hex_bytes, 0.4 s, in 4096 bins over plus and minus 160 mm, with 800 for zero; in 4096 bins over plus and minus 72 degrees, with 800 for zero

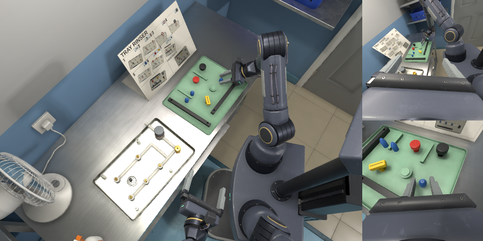R 244 1186 754, -74 66 7, 10 0 100, 36. L 100 840 146, 28 34 90, 86 34 -39, 110. Camera 1217, 2 92 40, 100 -2 0

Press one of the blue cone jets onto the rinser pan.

7D77FB8308047F9802FF5800800800800800800000
